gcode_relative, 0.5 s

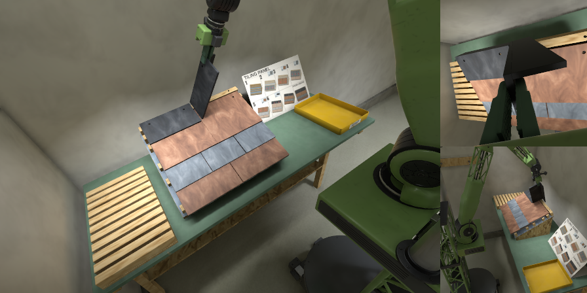R 758 246 420, 35 30 -89, 11 -95 -28, 9. Camera -25 594 712, 69 -30 -65, -51 -85 -15

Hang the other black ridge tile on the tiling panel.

G91 G1 X15.0 Y-78.8 Z-44.2 A6.5 B-0.2 C2.5 S5.4
